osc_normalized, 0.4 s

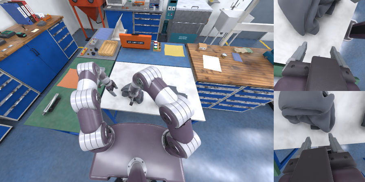R 428 45 942, 23 -1 -97, -1 -100 0, 62. L 494 238 934, -3 -31 -95, -100 -2 4, 82. Base. Camera 14 5 1693, 55 3 -84, 5 -100 0

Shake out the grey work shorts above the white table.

[0.063, 0.091, -0.099, 0.008, -0.035, -0.001, -0.23, 0.058, -0.002, -0.076, -0.056, -0.043, -0.261, -0.70, 0.000, 0.000, 0.000]
